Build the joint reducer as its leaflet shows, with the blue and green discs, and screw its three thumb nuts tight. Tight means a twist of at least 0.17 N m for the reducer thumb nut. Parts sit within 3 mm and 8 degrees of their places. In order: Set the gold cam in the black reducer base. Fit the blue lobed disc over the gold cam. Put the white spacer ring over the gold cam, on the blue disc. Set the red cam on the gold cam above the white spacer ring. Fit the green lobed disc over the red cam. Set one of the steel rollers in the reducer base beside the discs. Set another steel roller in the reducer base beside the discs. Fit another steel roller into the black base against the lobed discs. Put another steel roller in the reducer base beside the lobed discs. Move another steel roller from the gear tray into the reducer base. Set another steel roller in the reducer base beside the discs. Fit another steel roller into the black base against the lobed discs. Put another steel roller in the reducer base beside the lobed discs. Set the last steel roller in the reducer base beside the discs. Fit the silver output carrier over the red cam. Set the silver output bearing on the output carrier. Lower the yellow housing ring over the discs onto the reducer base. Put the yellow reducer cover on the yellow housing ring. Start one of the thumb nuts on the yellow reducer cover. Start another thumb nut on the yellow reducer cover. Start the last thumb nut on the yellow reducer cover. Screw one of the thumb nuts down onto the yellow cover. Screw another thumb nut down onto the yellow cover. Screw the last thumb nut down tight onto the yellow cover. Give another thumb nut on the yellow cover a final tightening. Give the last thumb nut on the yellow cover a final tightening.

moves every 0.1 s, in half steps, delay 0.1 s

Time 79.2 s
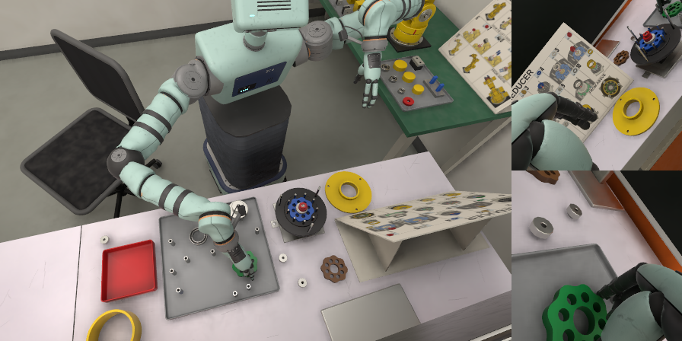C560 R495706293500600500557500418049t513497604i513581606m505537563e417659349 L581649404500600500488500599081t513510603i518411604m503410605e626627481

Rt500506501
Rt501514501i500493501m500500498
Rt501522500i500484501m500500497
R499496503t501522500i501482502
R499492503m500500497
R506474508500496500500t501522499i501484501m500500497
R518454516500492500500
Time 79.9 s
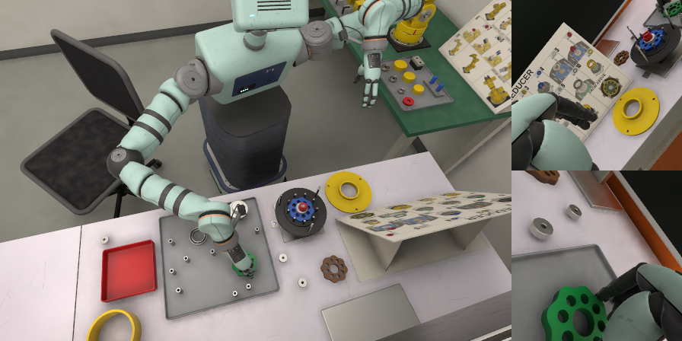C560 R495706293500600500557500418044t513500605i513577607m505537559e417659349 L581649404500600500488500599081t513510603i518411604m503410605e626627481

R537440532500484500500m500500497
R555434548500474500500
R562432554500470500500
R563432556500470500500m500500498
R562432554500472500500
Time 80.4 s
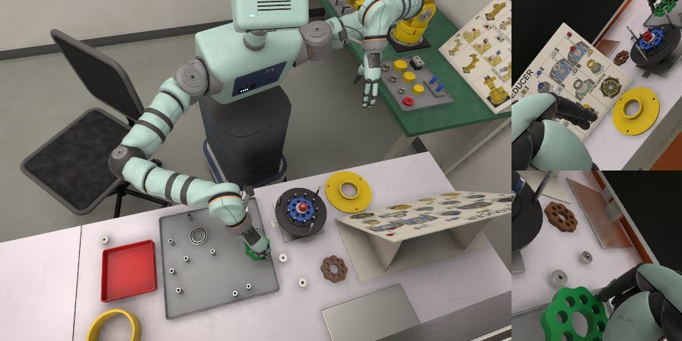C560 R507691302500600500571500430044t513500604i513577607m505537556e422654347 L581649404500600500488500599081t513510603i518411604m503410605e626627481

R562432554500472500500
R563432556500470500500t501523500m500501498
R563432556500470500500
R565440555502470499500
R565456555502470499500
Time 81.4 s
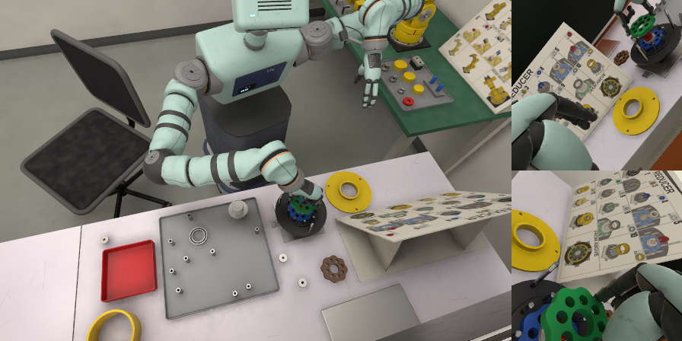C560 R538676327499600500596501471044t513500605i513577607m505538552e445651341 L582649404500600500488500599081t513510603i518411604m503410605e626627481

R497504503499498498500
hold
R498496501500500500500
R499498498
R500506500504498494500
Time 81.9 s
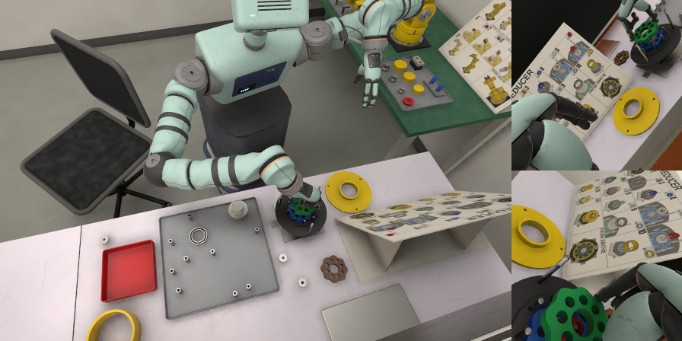C560 R538679328500600500596500472044t513500605i513577607m505538552e444653341 L581649404500600500488500599081t513510603i518411604m503410605e626627481

R500514500507496491500
R499512498505498491500
R499506498
R499500503500500500500
R500498504
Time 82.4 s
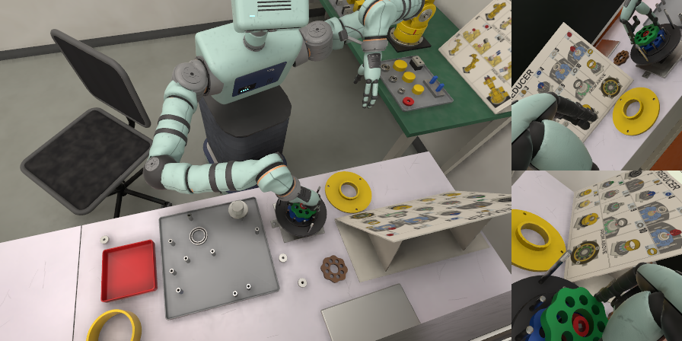C560 R538682327505600503596496473044t513500605i513577607m505538552e443657341 L581649404500600500488500599081t513510603i518411604m503410605e626627481

R500500504
R497500503t503523500i500486501
R496500502
R496500502
R496502502
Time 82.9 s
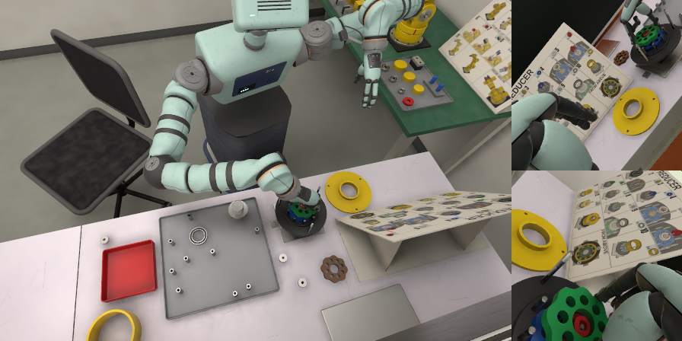C560 R538682327505600503596496473044t513500605i513577607m505538552e443657341 L581649404500600500488500599081t513510603i518411604m503410605e626627481

R497502499
hold
R503498501t500520499i500496500
Rt501538492i502481491
Ri502481491
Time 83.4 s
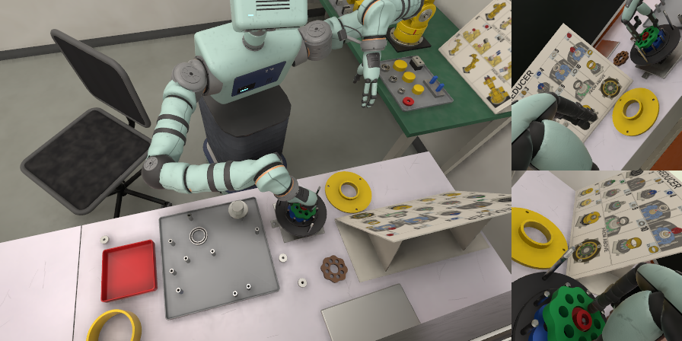C560 R537683327504600503596497473031t514505605i514560608m505538552e442657341 L581649404500600500488501599081t513510603i518411604m503410605e626627481

hold
Rt503535492
Ri501484495
Rt505535492
hold
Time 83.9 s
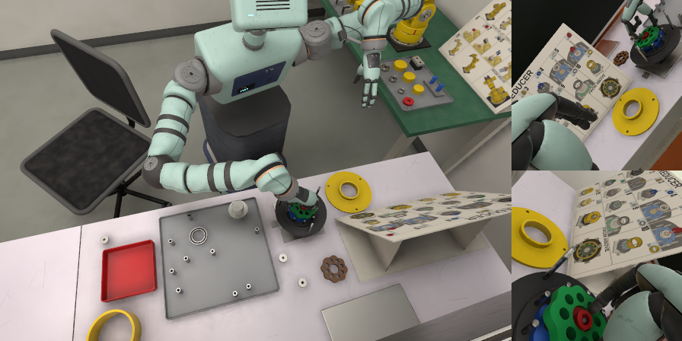C560 R537683327504600503596497473028t511506605i514558605m505538552e442657341 L581649404500600500488500599081t513510603i518411604m503410605e626627481

hold
R506500499499504498500
R506504499499510498500
Rt504535493i502492497
R510504502
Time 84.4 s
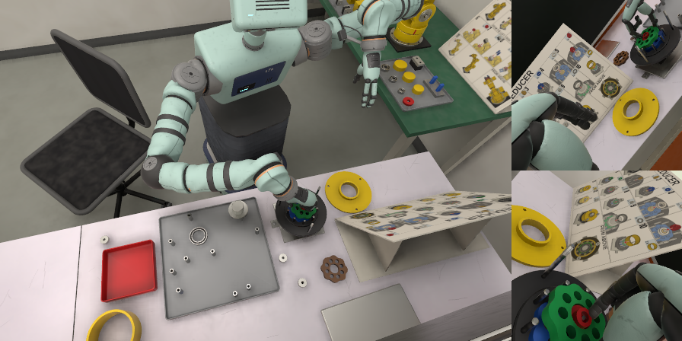C560 R536683327504600503595497470024t510508605i513551603m505538552e442657341 L581649404500600500488500599081t513510603i518411604m503410605e626627481

hold
hold
hold
hold
R509502501502506499500
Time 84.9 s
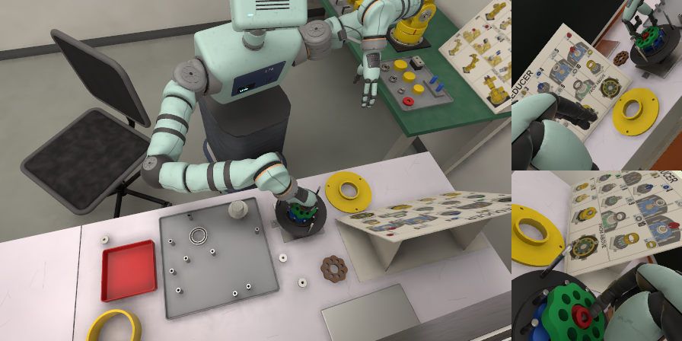C560 R536683327504600503595497469024t508508605i514551603m505538552e442657341 L581649404500600500488500599081t513510603i518411604m503410605e626627481

R509502501502512499500
hold
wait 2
R507500501t504518499i500496499
R505498502t501500500i500499500
R503498501t500499500i500501500
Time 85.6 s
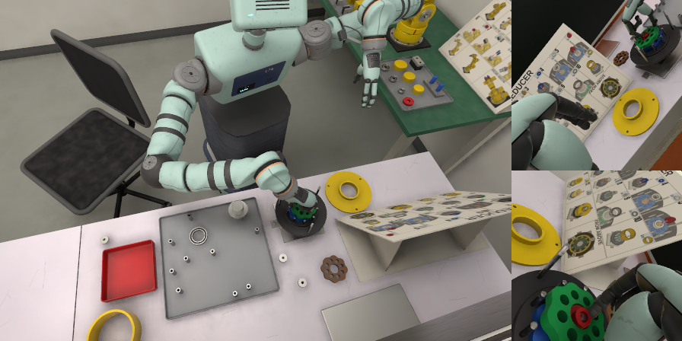C560 R536683327504600503593497464023t507508605i514551603m505538552e442656341 L581649404500600500488500599081t513510603i518411604m503410605e626627481

R499496503t500499500i500502500
R497494503t501500500i500504500
Rt501499500
Rt504496500i500513502m500499504
Rt506492499i499520502m500500505
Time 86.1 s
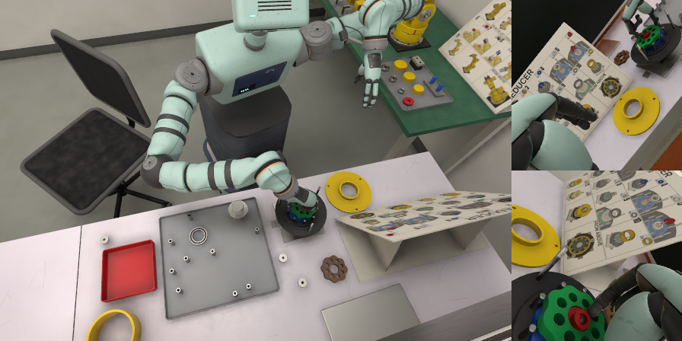C560 R537683327505600503593497464029t506504604i514554603m505538552e441656341 L582649404500600500488500599081t513510603i518411604m503410605e626627481

Rt505493500i499521502m500500506
Rt503498500m500500505
Ri499507500m500500504
R498496501t501503500m500499503
R498494501m500500502
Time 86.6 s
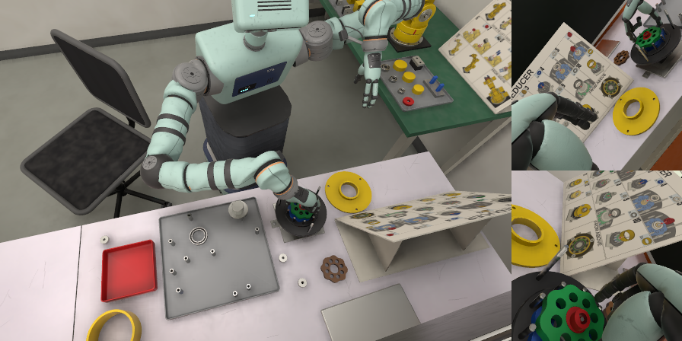C560 R537683327505600503593497464046t512498604i513577606m505537560e441656341 L582649404500600500488500599081t513510603i518411604m503410605e626627481

R499488503i500501500
R499470503497500503500m500500501
R499450503496500506500
R499444503496500506500
R499450503495500504500
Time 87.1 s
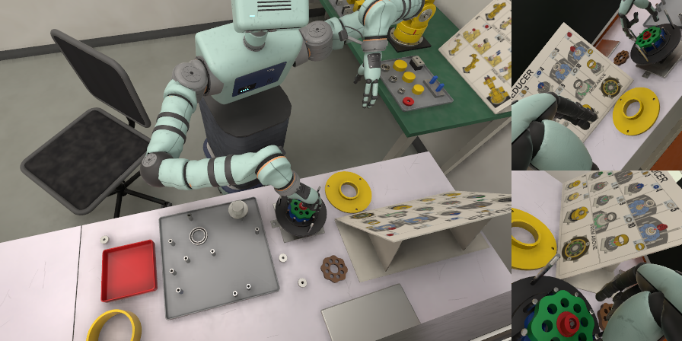C560 R537677327502600502593498464045t513500604i513579605m505537562e443652341 L581649404500600500488500599081t513510603i518411604m503410605e626627481

R499468503
hold
hold
hold
hold
hold
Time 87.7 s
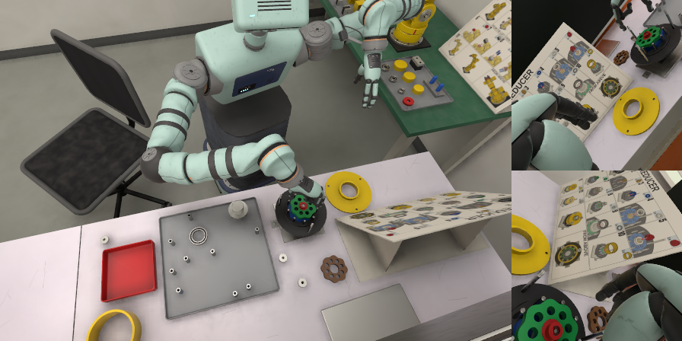C560 R537670327501600500593499464045t513500604i513579605m505536562e444647341 L581649404500600500488500599081t513510603i518411604m503410605e626627481

R496498502
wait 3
Rt500506500i500495500
Rt500512500i500489500
Rt500512500i500489500
Rt500511500i500489500
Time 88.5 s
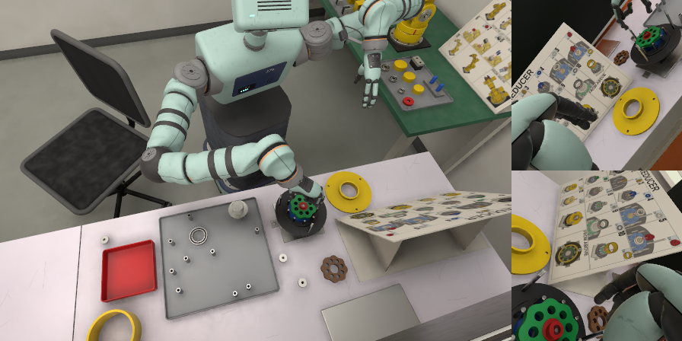C560 R536670327501600500593499464034t513507604i513571606m505536562e444647341 L582649404500600500488500599081t513510603i518411604m503410605e626627481

Rt500501500i500498500
R498498501t500508499i501491499m500500498
R500510504t500501500i500497500m500500501
R501522506t500503500m500500501
R501526508501502502500t500505500i500494499m500500501
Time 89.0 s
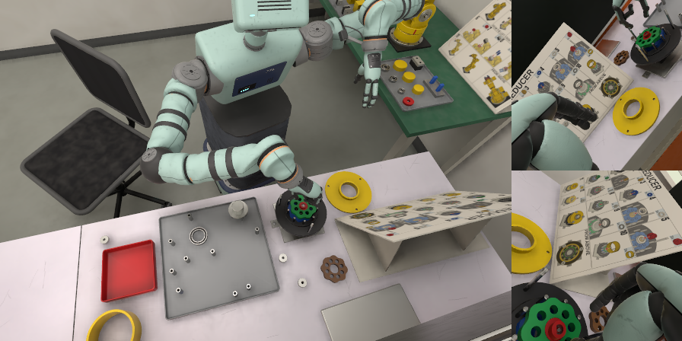C560 R537672327500600500593499464020t513516604i513562605m505536562e444648341 L581649404500600500488500599081t513510603i518411604m503410605e626627481

R501526508t500501500i499500500
R501526508i500501500
R501524508
R500514504
hold
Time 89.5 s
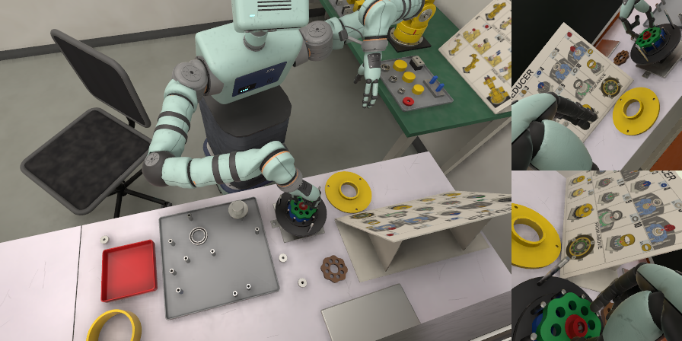C560 R537680329500600500593500463019t513517604i513562605m505536562e444652341 L581649404500600500488500599081t513510603i518411604m503410605e626627481

hold
hold
R499502503
R499510503500502500500
R498512501
R498510501
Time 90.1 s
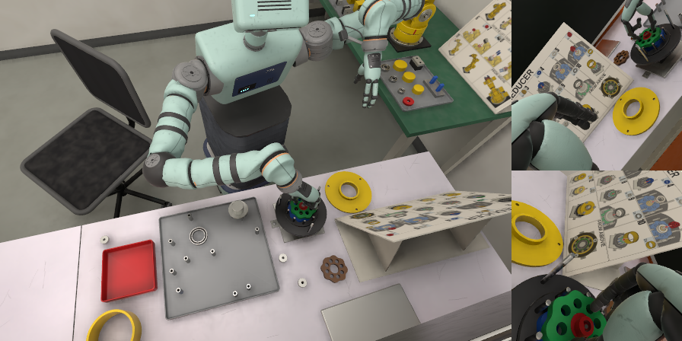C560 R537682329500600500593500463020t513517604i513562605m505536562e444653341 L582649404500600500488500599081t513510603i518411604m503410605e626627481

hold
R498500501499502498500
R498498501499508498500
R498496501500514500500
R498496501500516500500
